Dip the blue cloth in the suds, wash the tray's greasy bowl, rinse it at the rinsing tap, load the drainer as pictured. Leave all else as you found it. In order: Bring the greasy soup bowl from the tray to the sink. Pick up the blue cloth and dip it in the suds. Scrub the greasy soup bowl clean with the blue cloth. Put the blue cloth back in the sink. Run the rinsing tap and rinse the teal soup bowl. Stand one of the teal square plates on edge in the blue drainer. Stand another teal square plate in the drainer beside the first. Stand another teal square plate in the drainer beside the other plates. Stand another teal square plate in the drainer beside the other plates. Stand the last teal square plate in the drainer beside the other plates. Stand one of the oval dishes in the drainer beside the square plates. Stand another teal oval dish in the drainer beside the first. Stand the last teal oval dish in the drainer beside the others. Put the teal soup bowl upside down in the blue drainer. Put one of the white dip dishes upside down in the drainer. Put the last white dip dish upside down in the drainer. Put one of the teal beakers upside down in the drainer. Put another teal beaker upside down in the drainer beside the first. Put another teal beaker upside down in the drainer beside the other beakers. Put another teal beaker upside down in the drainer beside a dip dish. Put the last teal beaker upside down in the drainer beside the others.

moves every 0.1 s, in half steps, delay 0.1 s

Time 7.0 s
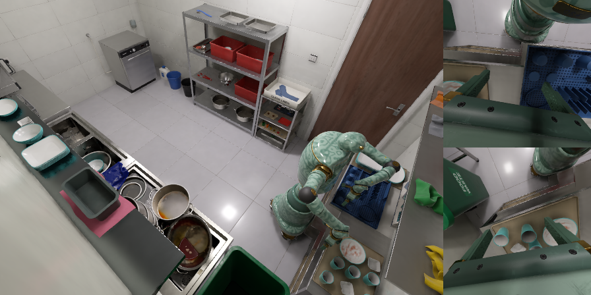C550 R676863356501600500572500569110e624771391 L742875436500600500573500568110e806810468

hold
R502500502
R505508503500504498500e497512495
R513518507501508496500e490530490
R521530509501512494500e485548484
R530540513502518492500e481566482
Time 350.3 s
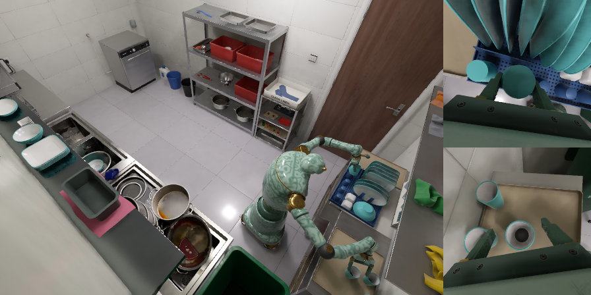C550 R723893317484582444404500529097e661844337 L800892518533591474438500422060e725859573

R500540502 L496552501
R500542502 L498552502
R498540500 L498548502
R500530500 L498542502
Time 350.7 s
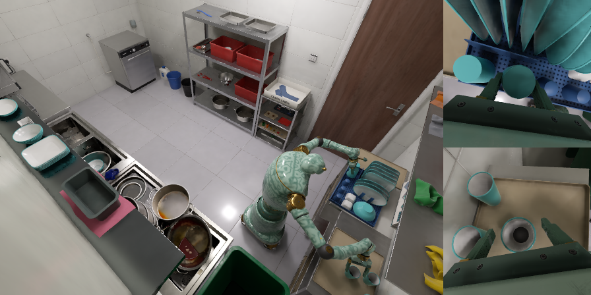C550 R723901317483581444404500529097e661848338 L800903518533591474438500422060e723863574

R500522502 L498538500
R498514502 L500528500
R498508500 L500518502
R498502500
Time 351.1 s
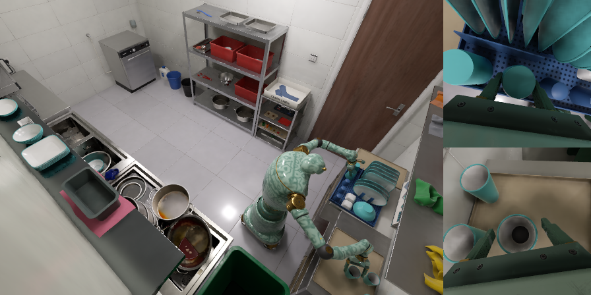C550 R723905317484581444404500529097e661850338 L800909518533590473438499422060e722866573

hold
R500500500 L498504500
hold
hold
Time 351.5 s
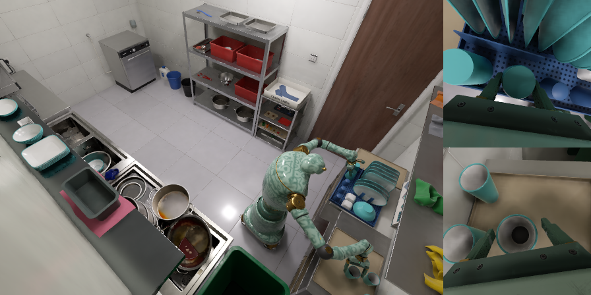C550 R723905317484582444404500529097e661850338 L800909518533590473438499421060e722866574

L498504500502500500500
R500498500500500500460 L500504500502500500516
R500498500500500500460
R500498502500500500460 L500504500
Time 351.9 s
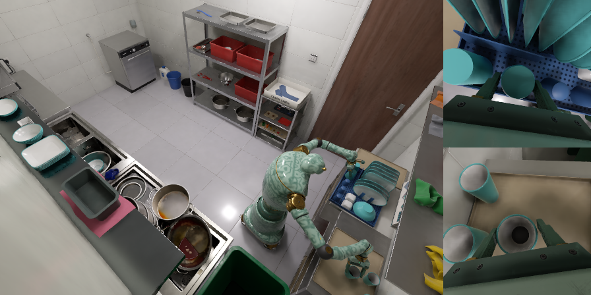C550 R723905317483581444404500529072e661850338 L800910518533591474438500421076e722866573

R500500502500500500490
R498490500500500500490 L498492502
R498474500500500500490 L498482502
R500446500 L495468503
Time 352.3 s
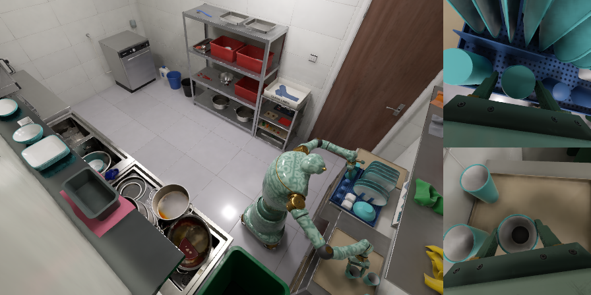C550 R723903317483581444404500529072e661849338 L800909518533591474438500421076e722865573

R500418502 L493452505
R502404502500498498500 L491444502
R503408505499494494500 L487444493496500501500
R506426511497488487500 L482454478491502502512
